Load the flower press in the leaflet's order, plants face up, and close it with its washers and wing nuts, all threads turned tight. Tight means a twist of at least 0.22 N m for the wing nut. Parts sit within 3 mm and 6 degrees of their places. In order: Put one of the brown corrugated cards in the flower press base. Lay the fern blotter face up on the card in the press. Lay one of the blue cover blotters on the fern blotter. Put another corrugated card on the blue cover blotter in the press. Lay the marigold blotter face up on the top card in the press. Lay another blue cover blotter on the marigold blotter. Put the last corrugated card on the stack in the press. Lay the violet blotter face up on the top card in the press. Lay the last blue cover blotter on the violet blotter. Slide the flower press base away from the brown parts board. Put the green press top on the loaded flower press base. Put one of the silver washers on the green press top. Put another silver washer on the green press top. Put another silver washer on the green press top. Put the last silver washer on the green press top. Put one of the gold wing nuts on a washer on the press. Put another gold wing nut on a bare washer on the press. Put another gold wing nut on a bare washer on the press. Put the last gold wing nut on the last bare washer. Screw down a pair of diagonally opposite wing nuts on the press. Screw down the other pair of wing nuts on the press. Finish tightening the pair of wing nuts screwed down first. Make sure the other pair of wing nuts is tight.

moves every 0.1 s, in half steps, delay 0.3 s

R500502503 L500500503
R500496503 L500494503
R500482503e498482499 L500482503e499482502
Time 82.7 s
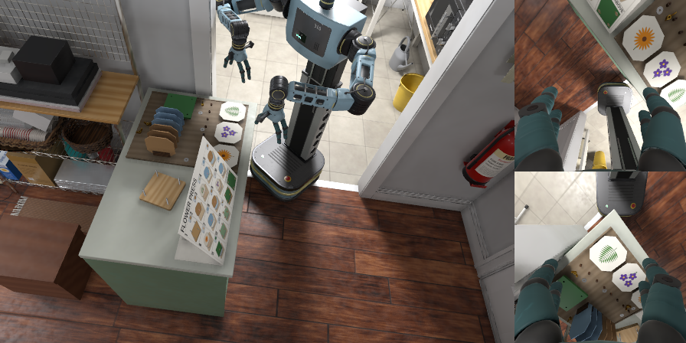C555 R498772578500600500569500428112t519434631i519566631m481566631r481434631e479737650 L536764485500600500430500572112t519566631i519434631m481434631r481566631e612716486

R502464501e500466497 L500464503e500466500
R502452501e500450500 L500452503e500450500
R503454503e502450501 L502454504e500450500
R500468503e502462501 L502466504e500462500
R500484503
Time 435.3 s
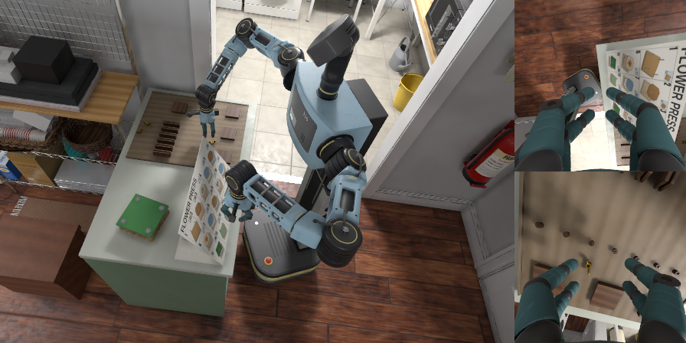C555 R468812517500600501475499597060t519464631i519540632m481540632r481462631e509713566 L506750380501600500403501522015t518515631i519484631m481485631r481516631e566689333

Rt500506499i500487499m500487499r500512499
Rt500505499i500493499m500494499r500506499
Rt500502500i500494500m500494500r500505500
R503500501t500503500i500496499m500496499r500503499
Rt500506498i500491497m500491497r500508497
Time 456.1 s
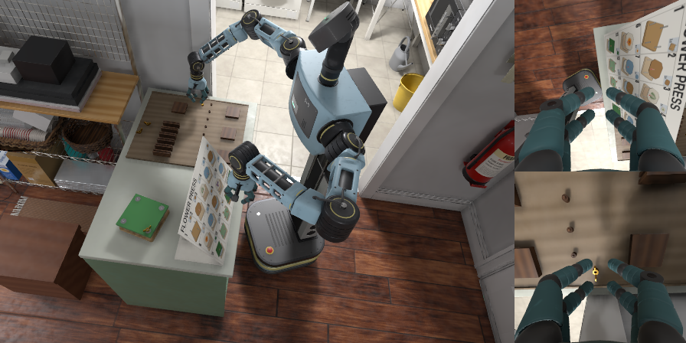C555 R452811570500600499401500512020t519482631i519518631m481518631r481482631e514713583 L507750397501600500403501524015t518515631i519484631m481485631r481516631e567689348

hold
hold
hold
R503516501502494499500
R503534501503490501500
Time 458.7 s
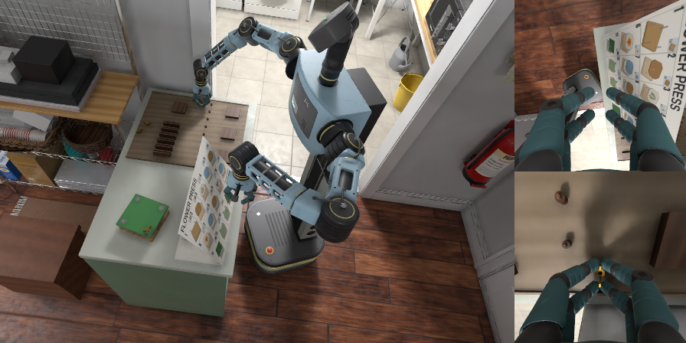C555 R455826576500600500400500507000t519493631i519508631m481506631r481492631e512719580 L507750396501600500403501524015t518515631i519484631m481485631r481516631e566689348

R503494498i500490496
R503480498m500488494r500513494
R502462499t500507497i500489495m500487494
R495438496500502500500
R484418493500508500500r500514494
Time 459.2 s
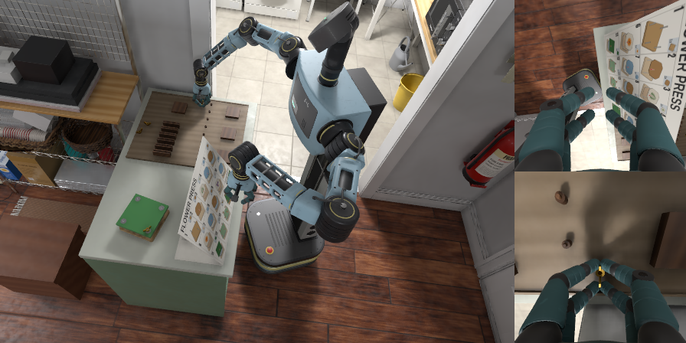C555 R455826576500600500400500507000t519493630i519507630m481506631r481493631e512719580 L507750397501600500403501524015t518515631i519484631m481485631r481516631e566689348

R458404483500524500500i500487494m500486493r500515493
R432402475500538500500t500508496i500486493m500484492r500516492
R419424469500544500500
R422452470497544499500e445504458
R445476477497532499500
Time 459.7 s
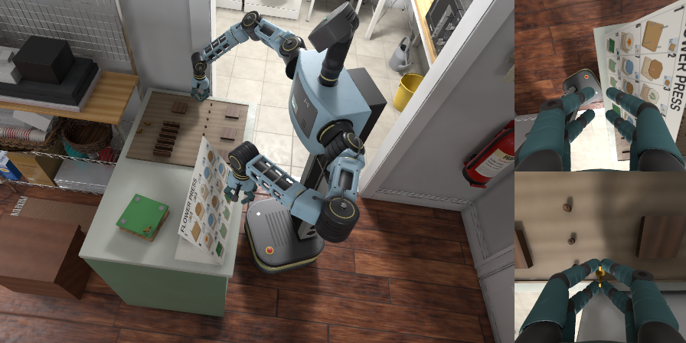C555 R452814575500600501401500511000t519493630i519507630m481506631r481493631e515714583 L507750397501600500403501524015t518515631i519484631m481485631r481516631e566689348

R470488488500518500500
hold
R499496498501502502500
hold
hold
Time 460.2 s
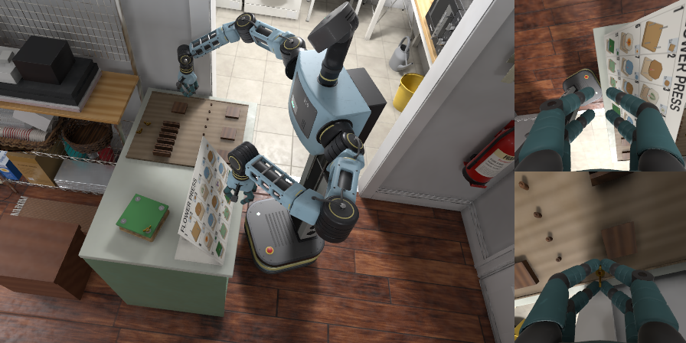C555 R439805570500600499406501535000t519493630i519507630m481506631r481493631e507714578 L507750396501600500403501524015t518515631i519484631m481485631r481516631e566689348

hold
hold
hold
R502498499
hold
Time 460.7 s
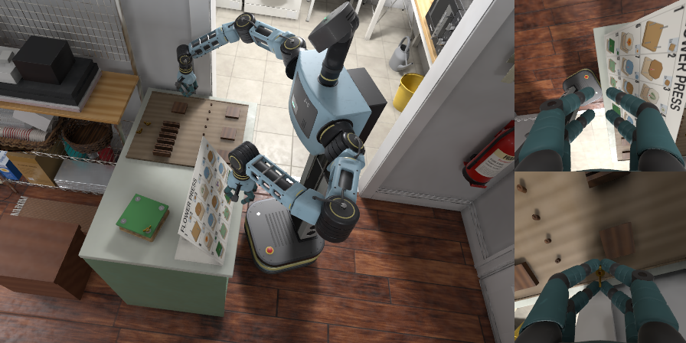C555 R439804570500600500407500536000t519493630i519507630m481506631r481493631e507714577 L507750397501600500403501524015t518515631i519484631m481485631r481516631e566689348

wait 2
B501502504
B502507517
B504514535
B507520550
B508524560
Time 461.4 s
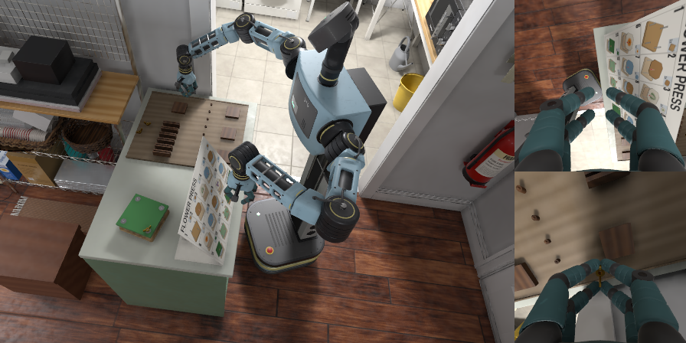C555 R438805570500600500407500536000t519493630i519507630m481506631r481493631e506714577 L507750396501600500403501523015t518515631i519484631m481485631r481516631e567689348

B508526564
B507525561
B507522552
B505516538
B503508521
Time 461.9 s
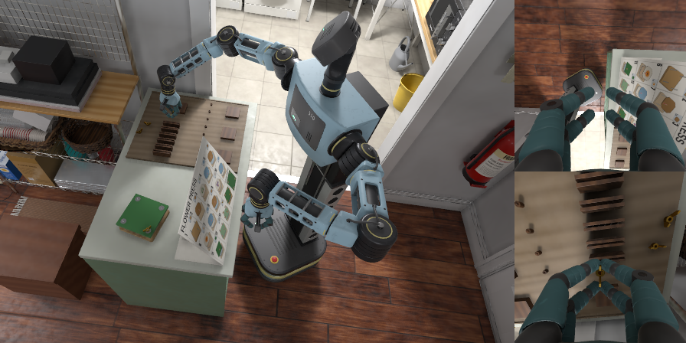C555 R423804529500600500402500518000t519493630i519507630m481506631r481493631e489714549 L523750371501600500400501505015t518515631i519484631m481485631r481516631e591689336

R499502506 B502503511
B506505518
B512509535
B517514551
B519517561
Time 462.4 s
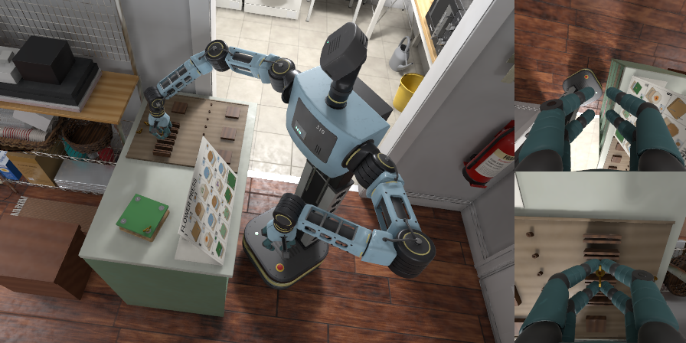C555 R418804501500600500400500506000t519493630i519507630m481506631r481493631e480714529 L537750357500600501400500493015t518515631i519484631m481485631r481516631e608689330

B520518564
B520516561
B517514551
B512510537
B505505519
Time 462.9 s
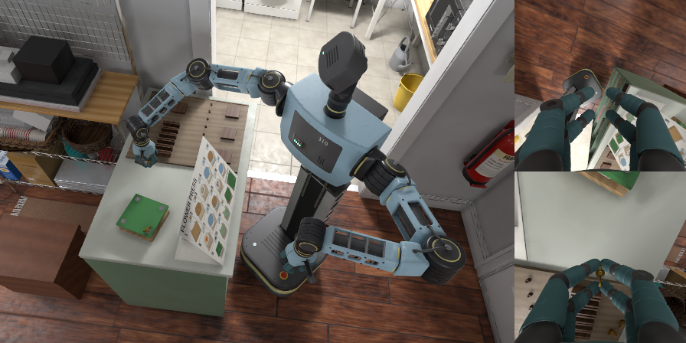C555 R409804457500600500401500487000t519493630i519507630m481506631r481493631e466714497 L553750337501600501403501474015t518515631i519484631m481485631r481516631e629689325

hold
hold
hold
Rm501485492r501517491
hold
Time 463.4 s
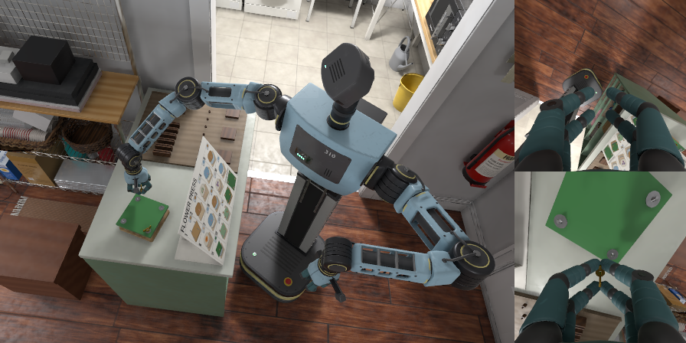C555 R409804430500600500403500475000t519493630i519507630m481506631r481493631e460714476 L566750328500600501407500463015t518515631i519484631m481485631r481516631e642689324

hold
hold
hold
hold
hold
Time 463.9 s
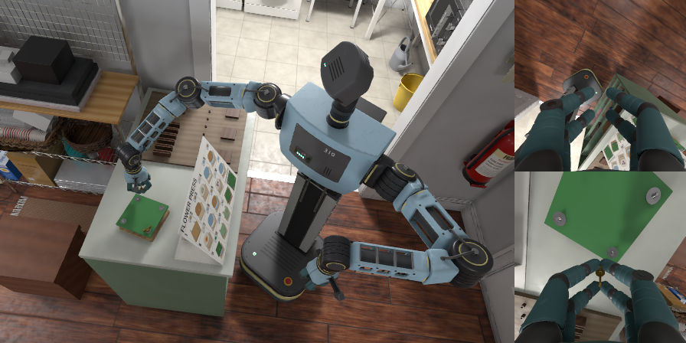C555 R409805431500600500403500475000t519493630i519507630m481506631r481494631e460714476 L565750329501600500407501463015t518515631i519484631m481485631r481516631e642689324

hold
R491500485
R480504472
R475516468
R478526472
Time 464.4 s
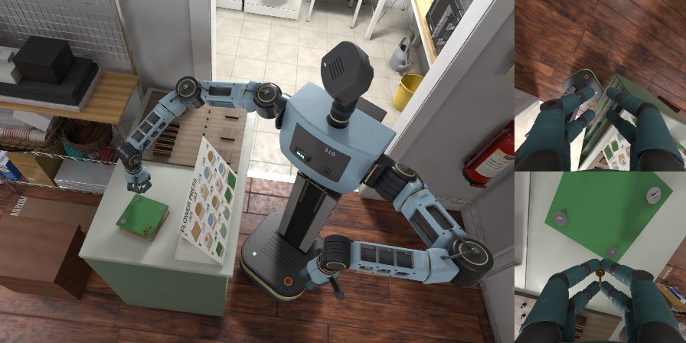C555 R409804431500600500403500475000t519493630i519507630m481506631r481494631e460714476 L565750329501600500407501463015t518515631i519484631m481485631r481516631e642689324

R488524481
hold
hold
hold
hold
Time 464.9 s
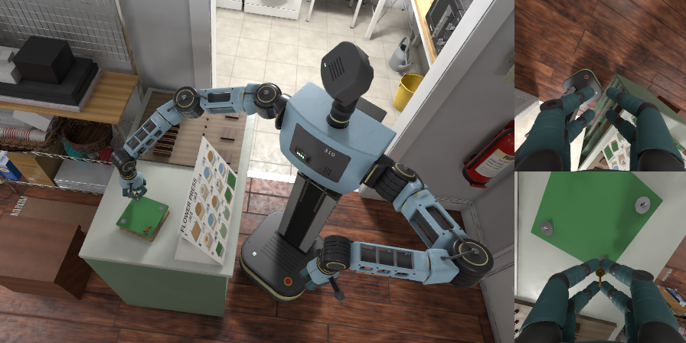C555 R405808426501600500403501475000t519493630i519507630m481506631r481494631e460718467 L565750329501600500407501463015t518515631i519484631m481485631r481516631e642689324

hold
hold
R502502502
R502506502
R502508502502502500500
R502510502
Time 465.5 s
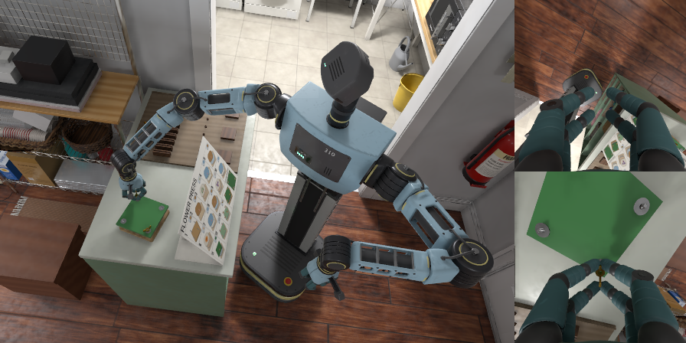C555 R404809425500600500403500475000t519493630i519507630m481506631r481494631e460719466 L565750329501600500407501463015t518515631i519484631m481485631r481516631e642689324

R502512500
R502512502
R502512500
R502510500
Rt499508497i501486493m501485493r501516491
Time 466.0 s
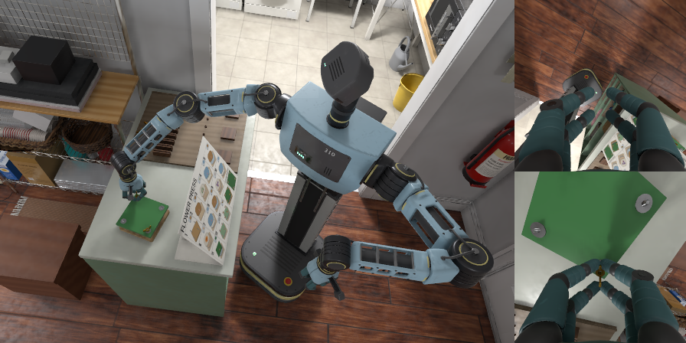C555 R404811426500600501403500476000t519493630i519507630m481506631r481494631e460720464 L565750329500600500407501463015t518515631i519484631m481485631r481516631e642689324

Ri501486493m501488494r501514492
Ri501486493m500486493r501513493
hold
hold
R504502500500520500500
R504502500500544500500
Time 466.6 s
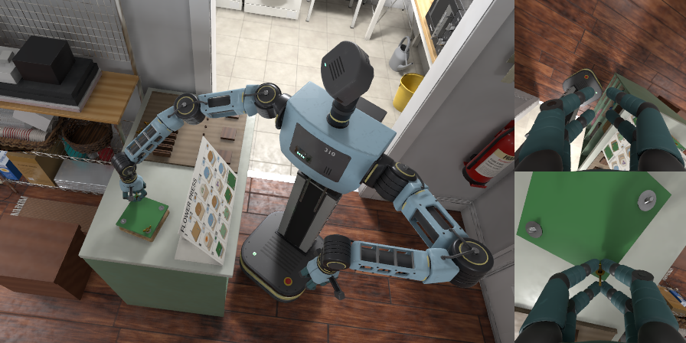C555 R404813426500600501403500476000t518493630i519507630m481505630r481495630e460721463 L565750329500600500407501463015t518515631i519484631m481485631r481516631e642689324

R504502498500578500500
R506500498500606500500
R504500498500624500500
R504500498500634500500
R504502496500638500500i501487493
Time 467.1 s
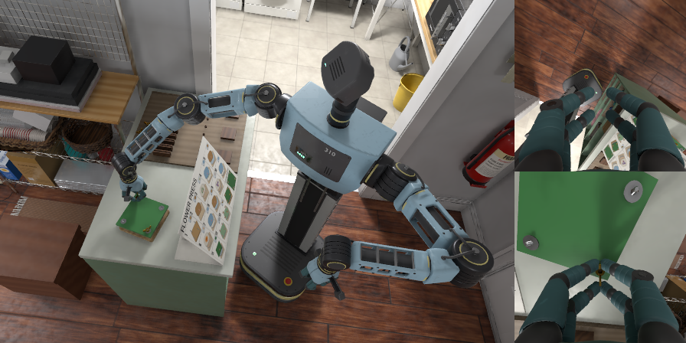C555 R404813426500600501400500495000t518493630i519507630m481504630r481495630e460722463 L566750329500600500407501463015t518515631i519484631m481485631r481516631e642689324

R504502496500638502500
R502502496500638502500
R500500496500636500500t500508496i501487494
R500500498500624500500
R500500498500604500500
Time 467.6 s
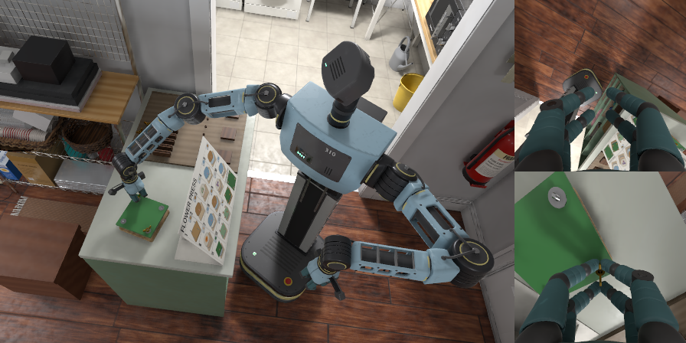C555 R405813425500600500439500579000t518493630i519507630m481505630r481496630e460721463 L566750329500600500407500463015t518515631i519484631m481485631r481516631e642689324

R500500500500564500500
R500502500500526500500t500506497i501490495m500489494r500510495
R500500502500504500500t500502499i500497498m500496498r500503498
Rt500499500i500501500m500501500r500499500
Rt500497500i500503500m500503500r500496500
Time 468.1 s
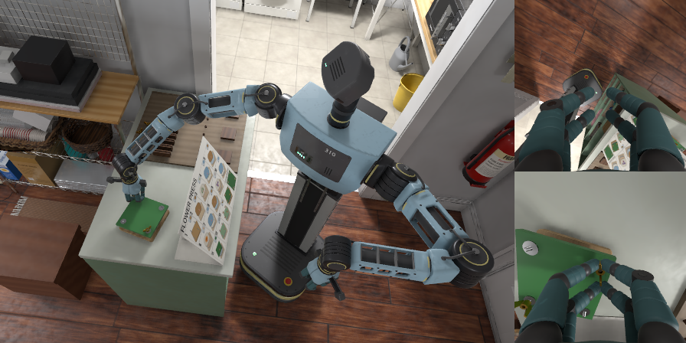C555 R405813425501600500504500600000t519493630i519507630m481505631r481496630e460721463 L566750329500600500407501463015t518515631i519484631m481485631r481516631e642689324

Rt500495500i500505500m500505500r500494500
R500496502t500490500i500510500m500512500r500488501
R500486504t500493501i500507501m500513500r500488501
R495464514m500508500r500493501e497474516
R487444533500502500500t500499501i500502501
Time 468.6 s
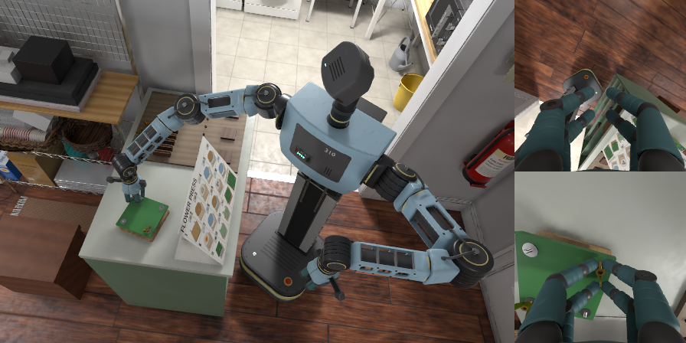C555 R405813425501600500504500600007t519489630i519511630m481509631r481491630e460722463 L565750329500600500407501463015t518515631i519484631m481485631r481516631e642689324

R464448571500506500500t500499500r500499500
R445462606500508500500m500499500
R440458614500510500500
R448440598
R464408569500506502500
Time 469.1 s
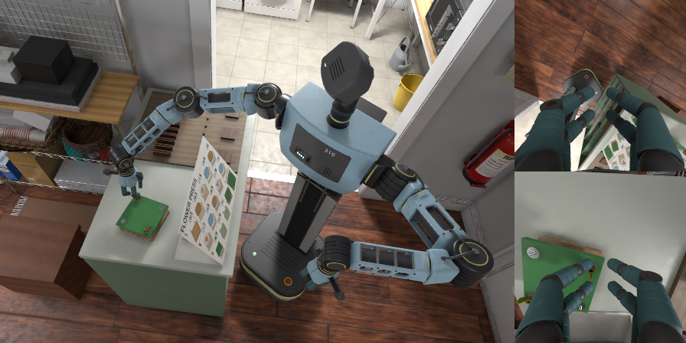C555 R401806431500600500506500600019t519482631i519518631m481519631r481482631e460717467 L566750329500600500407501463015t518515631i519484631m481485631r481516631e642689324

R480382543
R490366525
R495358518
R497358516
R497358516502502498500
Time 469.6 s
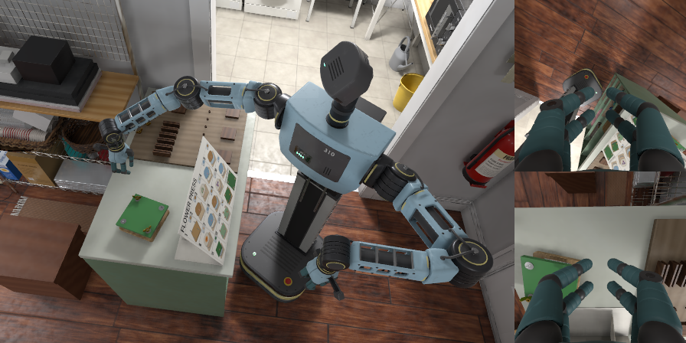C555 R392791447500600500510500600020t519482631i519518631m481518631r481482631e460713474 L565750329501600500407501463015t518515631i519484631m481485631r481516631e642689324

R497364514
R497374512
R499400510
R502428506500502500500
R502456504
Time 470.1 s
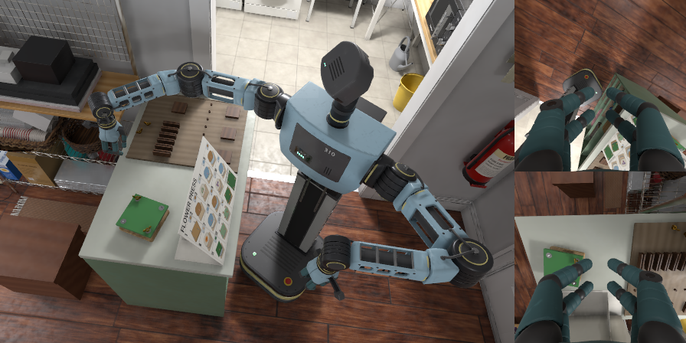C555 R391763450500600500511500599020t519482631i519518631m481518631r481482631e461704481 L565750329501600500407501463015t518515631i519484631m481485631r481516631e642689324

hold
hold
hold
hold
hold
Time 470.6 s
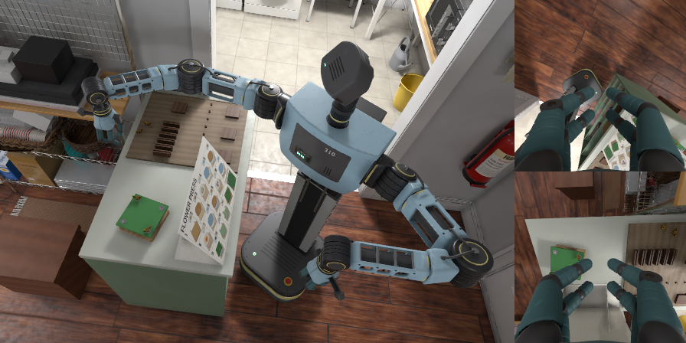C555 R390752451500600500512500599020t519482631i519518631m481518631r481482631e461701481 L565750329501600500407501463015t518515631i519484631m481485631r481516631e642689324

hold
R506498500
hold
R506498500
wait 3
B498499500
B491494500
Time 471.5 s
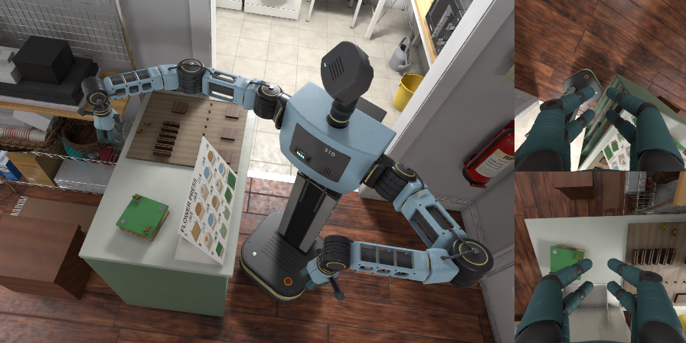C555 R390752451500600500512500599020t519482631i519518631m481518631r481482631e461701481 L565750329501600500407501463015t518515631i519484631m481485631r481516631e642689324

B481488500
B471481500
B462476499
B454471499
B449468499
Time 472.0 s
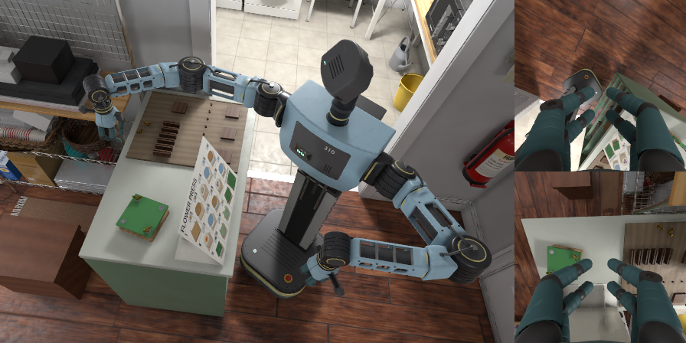C555 R391752456500600501512499599020t519482631i519518631m481518631r481482631e461701487 L566751334501600501407501463015t518515631i519484631m481485631r481516631e642689329

B447466499
B445466499
B446466499
B448467499
B453470499
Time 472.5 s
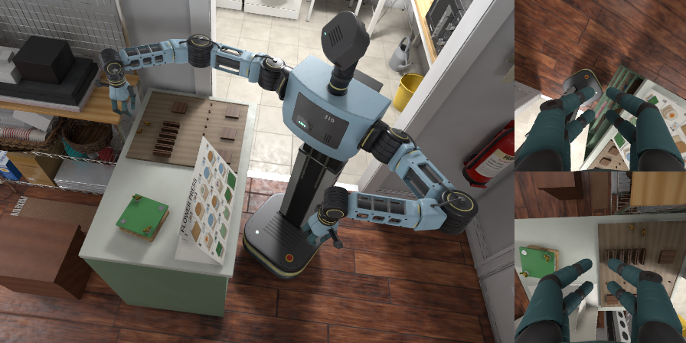C555 R394752489500600500512500599020t519482631i519518631m481518631r481482631e465701516 L569750367500600500407501463015t518515631i519484631m481485631r481516631e645689358

B459474499
B467479500
B476485500
B486491500
hold
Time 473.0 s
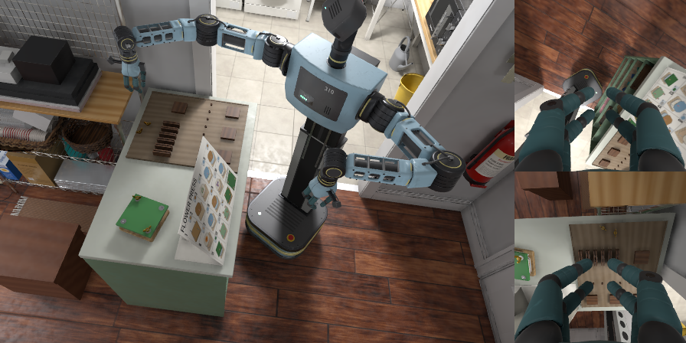C555 R398752518500600500512500599020t519482631i519518631m481518631r481482631e468701547 L572750395500600500407500464015t518515631i519484631m481485631r481516631e648689389

hold
hold
hold
hold
hold
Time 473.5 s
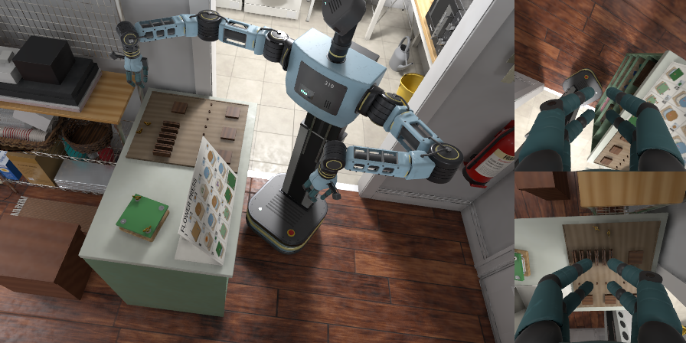C555 R398752525500600500512500599020t519482631i519518631m481518631r481482631e469701555 L573750402501600500407501464015t518515631i519484631m481485631r481516631e649689397

hold
hold
hold
hold
R504506502e500508498 L504506502e498508500
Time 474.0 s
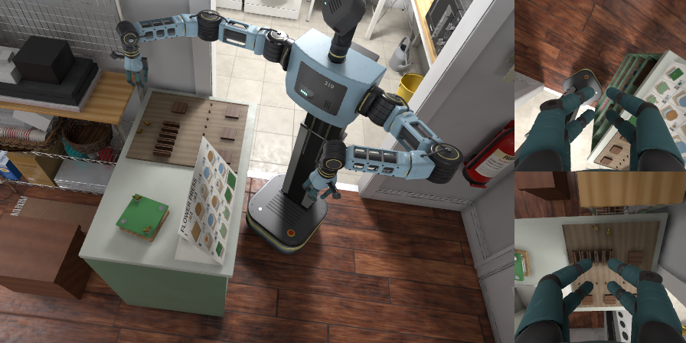C555 R398752526500600500512500599020t519482631i519518631m481518631r481482631e469701555 L573750403500600500407500464015t518515631i519484631m481485631r481516631e649689397

R504516504e500520498 L504518502e498518500
R504530502e498534496 L504532502e498532500
R504542500e498546496 L502544500e498546500
R504556498e498556496 L502558500e498556498
R504564498e498558498 L502566500e498560498
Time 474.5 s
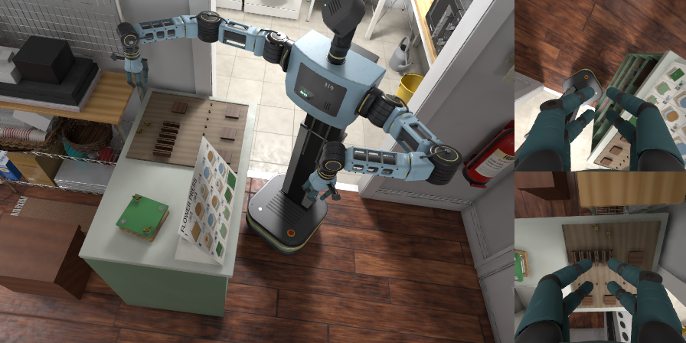C555 R398754526500600500512500599020t519482631i519518631m481518631r481482631e469702555 L573752402500600500407501464015t518515631i519484631m481485631r481516631e649690397

R504566500e500558498 L504568500e498560498
R504558502e498556498 L504560500e498556500
R504558502e498558496 L504560500e498558500
R502556500e498560496 L504558500e498560500
R502558500e498560496 L504560500e498560500
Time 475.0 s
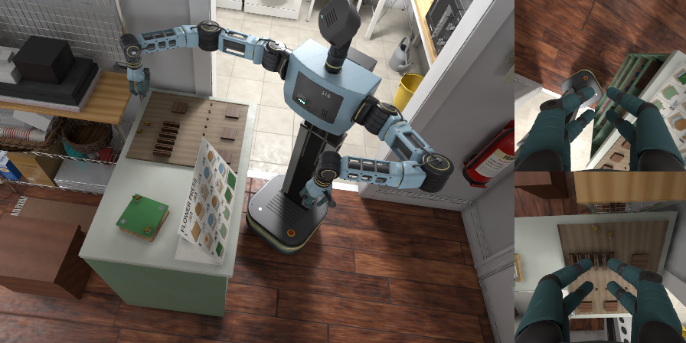C555 R398765525500600500512500599020t519482631i519518631m481518631r481482631e469712555 L572763402501600500407501464015t518515631i519484631m481485631r481516631e649700397

R502558498e498560496 L504560500e498560500
R504558500e498560498 L502560500e498560500
R504558500e498562498 L502560500e498562500
R504558500e498562498 L502558500e498562500
R504560500e498562496 L504562500e498562500
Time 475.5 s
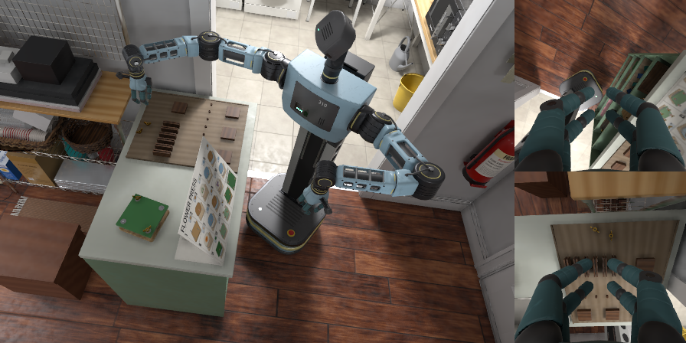C555 R398777525500600500512500599020t519482631i519518631m481518631r481482631e469724555 L573775402501600500407501464015t518515631i519484631m481485631r481516631e649712397

R504560500e498562496 L504562500e498564500
R502560500e498564496 L504562500e498564500
R502560500e498564496 L504562500e498564500
R504558500e498564496 L502560502e498562500
R504558500e500562498 L502560500e498562500
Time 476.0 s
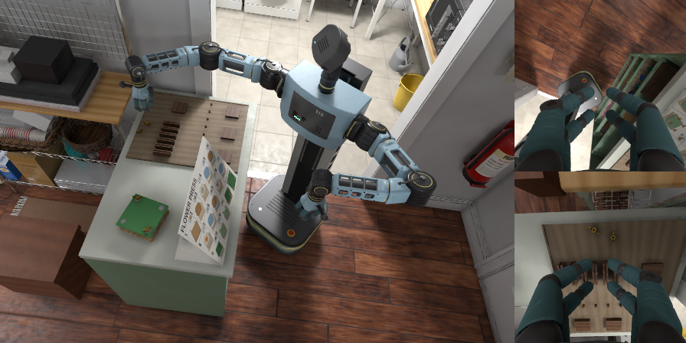C555 R398789525500600500512500599020t519482631i519518631m481518631r481482631e469736555 L573787402501600500407501464015t518515631i519484631m481485631r481516631e649724397

R504554500e500562498 L502556500e498560500
R502546500e498558496 L504548500e500556500
R502534500e498544496 L504534500e500542500
L504520500e498526500
L502510500
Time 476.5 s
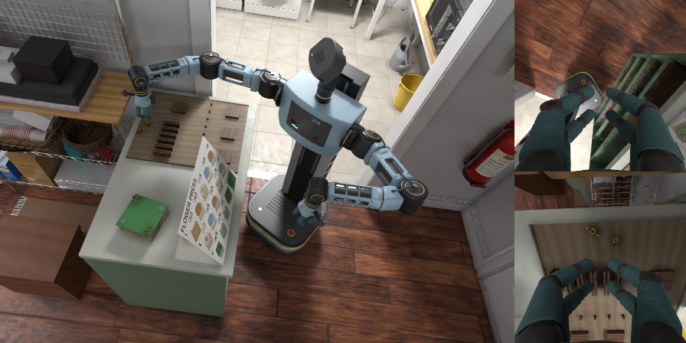C555 R398800525500600500512500599020t519482631i519518631m481518631r481482631e469748555 L573798402501600500407501464015t518515631i519484631m481485631r481516631e649736397

hold
hold
R504500500
hold
hold
R486516529
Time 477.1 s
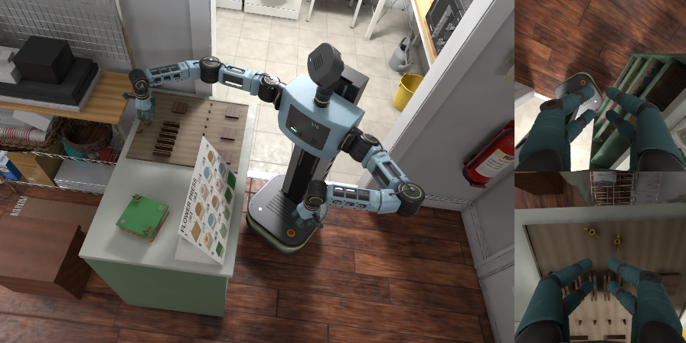C555 R398805525500600500512500599020t519482631i519518631m481518631r481482631e469754555 L573803402501600500407501464015t518515631i519484631m481485631r481516631e649742397

R468532554500498500500
R463550563
R468556554
R481544537
hold
hold
